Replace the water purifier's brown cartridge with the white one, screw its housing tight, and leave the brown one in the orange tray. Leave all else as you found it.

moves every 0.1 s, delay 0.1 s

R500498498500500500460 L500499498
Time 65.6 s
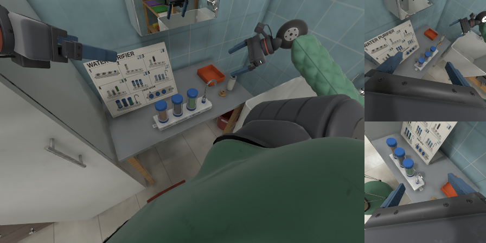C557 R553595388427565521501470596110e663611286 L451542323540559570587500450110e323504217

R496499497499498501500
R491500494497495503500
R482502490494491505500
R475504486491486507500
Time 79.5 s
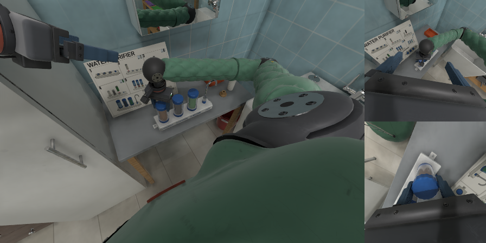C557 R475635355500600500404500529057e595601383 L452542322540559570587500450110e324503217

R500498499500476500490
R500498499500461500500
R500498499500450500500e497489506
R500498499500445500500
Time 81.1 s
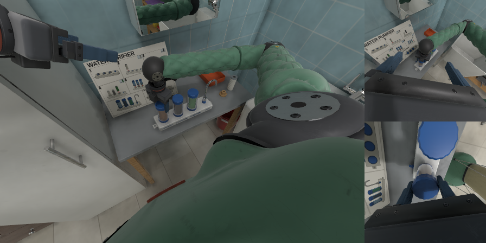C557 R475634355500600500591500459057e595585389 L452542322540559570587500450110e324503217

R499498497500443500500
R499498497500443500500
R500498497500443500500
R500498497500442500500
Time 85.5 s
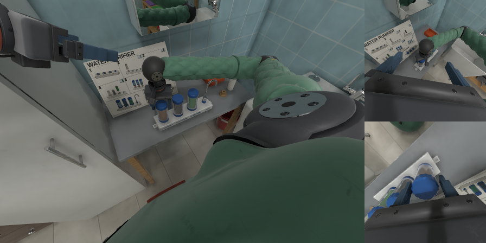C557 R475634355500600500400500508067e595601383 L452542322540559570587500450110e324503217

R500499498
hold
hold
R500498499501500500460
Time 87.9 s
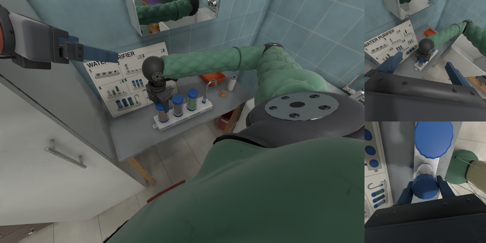C557 R475634355500600500588500452057e595587388 L452542322540559570587500450110e324503217

R500498497500444500500
R500498497500443500500
R500498497500443500500
R500498497500443500500
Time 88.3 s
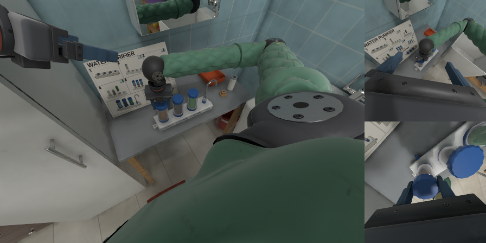C557 R475634355500600500595500530057e595583389 L452542322540559570587500450110e324503217

R500498497500442500500
R500498497500444500500e497491504
R500498497500450500500
R500498497500459500500
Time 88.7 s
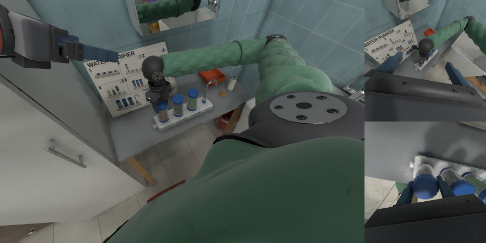C557 R475634355500600500546500589057e595580391 L452542322540559570587500450110e324503217

R501499497500475500500
hold
hold
hold
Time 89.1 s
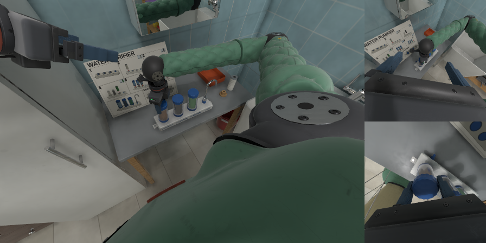C557 R475634355500600500525500597057e595579391 L453542322540559570587500450110e324503217

R500498499500500500500
hold
hold
hold
R500499499500500500500
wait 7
R500499498500501500510
hold
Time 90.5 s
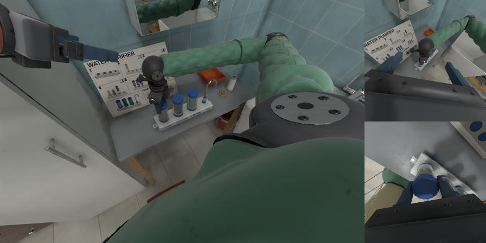C557 R474634355500600500525500597057e595579391 L452542322540559570587500450110e324503217

R501499497500502500500
R500498498500505500500
R500498498500518500500
R500498498500532500500
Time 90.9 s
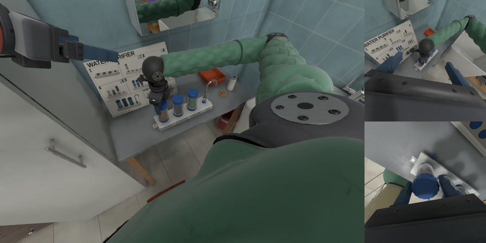C557 R475634355500600500531500595067e595580391 L452542322540559570587500450110e324503217

R500499498500544500500
R500498499500553500500
R500499499500556500500
R500499499501556500500
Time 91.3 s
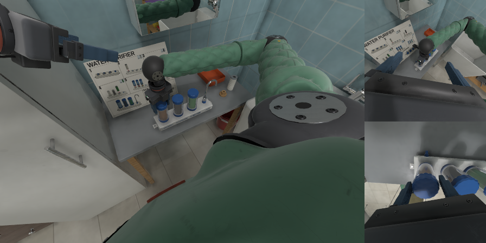C557 R475634355500600499583500556067e596583390 L452542322540559570587500450110e324503217

R499499499501556500500e496506500
R499498498500557500500
R500498498500556500500
R500499498500555500500
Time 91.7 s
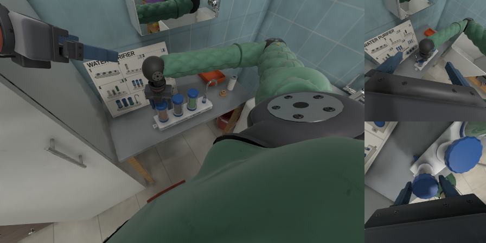C557 R475634355500600500597500477067e595585389 L452542322540559570587500450110e324503217

R500499499500556500500
R500498499500557500500
R500499499500556500500
R500499499500556500500
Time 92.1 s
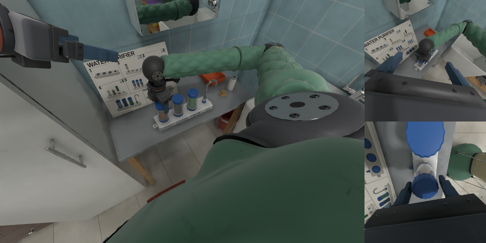C557 R475634355500600500551500414067e596589388 L452542322540559570587500450110e324503217

R500499498500557500500e497509498
R500498498500556500500
R500498499500556500500
R500499499500556500500
